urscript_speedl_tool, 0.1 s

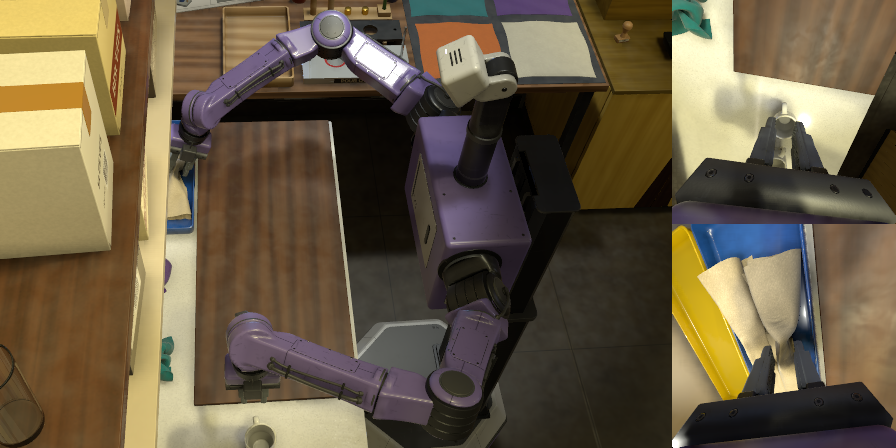R -292 1502 1241, -35 94 -3, 94 35 6, 28. L -71 1397 618, 0 100 0, 100 0 6, 25. Base. Camera 1540, 5 81 59, 100 -6 0

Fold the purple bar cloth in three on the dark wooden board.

speedl(in_tool([-0.019, 0.049, -0.093, 0.17, -0.02, 0.01]), a=5) # right
rq_move(178) # right
speedl(in_tool([0.000, 0.000, 0.000, 0.00, 0.00, 0.00]), a=5) # left
rq_move(188) # left
set_base([0.000, 0.000, 0.00])
